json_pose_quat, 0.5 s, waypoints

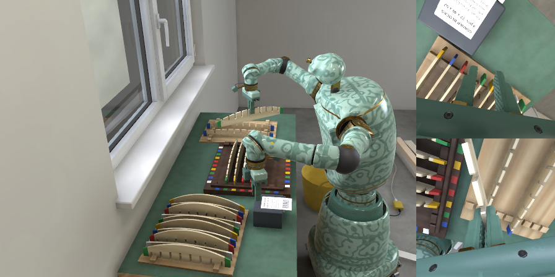R 487 -294 178, 1 -1 -100, 37 -93 1, 5. L 535 438 165, -1 1 -100, -20 98 1, 25. Base. Camera 654 1621 1001, 3 -89 -45, -100 0 -6
{"right": {"position": [0.487, -0.294, 0.178], "rotation": [0.003, 0.982, 0.188, 0.003], "gripper": 0.005}, "left": {"position": [0.535, 0.438, 0.165], "rotation": [0.005, 0.101, -0.995, -0.006], "gripper": 0.025}, "base": [0.000, 0.000, 0.000]}

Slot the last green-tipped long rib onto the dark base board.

{"right": {"position": [0.450, -0.108, 0.177], "rotation": [0.001, 0.882, 0.472, 0.001], "gripper": 0.000}, "left": {"position": [0.534, 0.438, 0.165]}}
